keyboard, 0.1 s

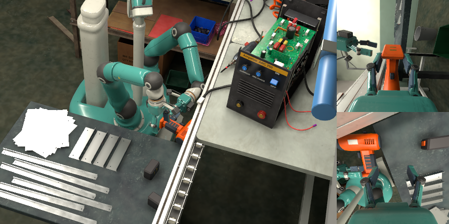R 62 1540 1309, 17 98 -12, -56 0 -83, 72. L 106 1630 1434, -58 1 -82, -1 100 2, 54. Camera 2342, 4 74 67, 100 -6 0

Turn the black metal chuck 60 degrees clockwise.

R> d11 f1 w18 i1 e1 j1 L> x10
